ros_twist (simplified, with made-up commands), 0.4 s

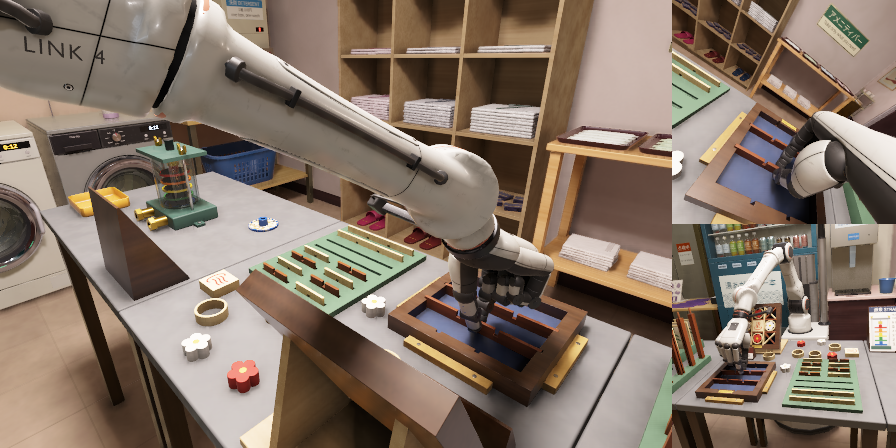R 738 -122 37, 7 0 -100, 99 -10 7, 0, tips 22 57 176, 24 77 178, 9 63 90, -14 60 81, -31 59 73. Base. Camera 237 -324 416, 64 65 -40, 71 -71 -2

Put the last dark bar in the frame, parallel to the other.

twist: {linear: {x: 0.000, y: -0.001, z: -0.011}, angular: {x: 0.00, y: 0.00, z: 0.00}}
gripper: {position: 0.000}
thumb: {thumb_x: 0.000, thumb_y: 0.000, thumb_z: 0.000}
index: {index_x: 0.001, index_y: -0.003, index_z: -0.001}
middle: {middle_x: 0.000, middle_y: 0.002, middle_z: -0.003}
ring: {ring_x: 0.000, ring_y: 0.000, ring_z: 0.000}
little: {little_x: -0.002, little_y: 0.001, little_z: -0.002}
cmd_vel: {linear: {x: 0.000, y: 0.000}, angular: {z: 0.000}}
